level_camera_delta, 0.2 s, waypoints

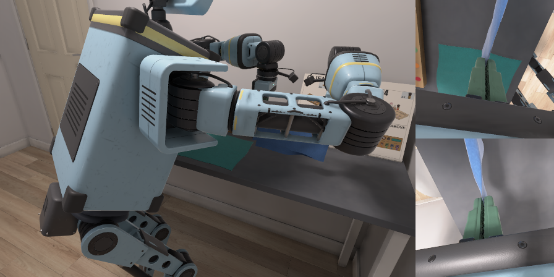R 388 329 744, 0 100 0, 47 0 88, 2. L 201 326 849, 0 100 0, -47 0 -88, 2. Base. Camera 1314, 0 45 89, 100 -1 0

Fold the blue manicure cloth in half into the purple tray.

R500500500500500500498 L500500500500500500498 B500500500
